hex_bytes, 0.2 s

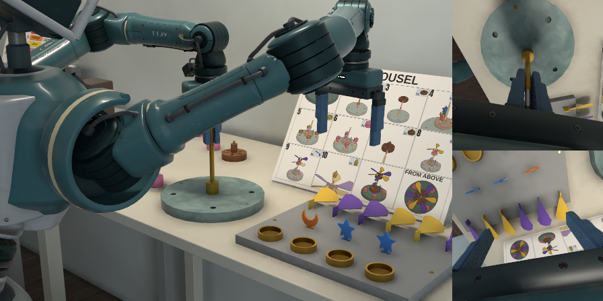R 219 318 1150, 0 100 0, -67 0 74, 110. L -36 369 1306, 0 100 0, 94 0 33, 10. Base. Camera 496, 0 29 96, 100 1 0

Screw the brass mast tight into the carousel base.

8008008008008008000007FF7FD7F38077F5701FFF800800800
